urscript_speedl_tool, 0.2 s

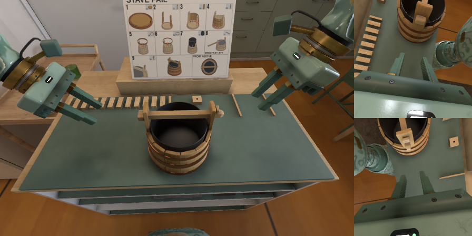R 203 249 257, -36 93 -1, -3 0 100, 34. L -212 282 244, 58 81 3, 5 0 -100, 42. Base. Camera 484, 0 78 62, 100 0 0

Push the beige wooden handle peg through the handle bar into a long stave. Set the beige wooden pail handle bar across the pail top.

speedl(in_tool([-0.056, 0.001, -0.019, 0.00, 0.00, 0.00]), a=5) # right
rq_move(176) # right
speedl(in_tool([-0.049, -0.002, -0.036, 0.00, 0.00, 0.00]), a=5) # left
rq_move(158) # left
set_base([0.000, 0.000, 0.00])
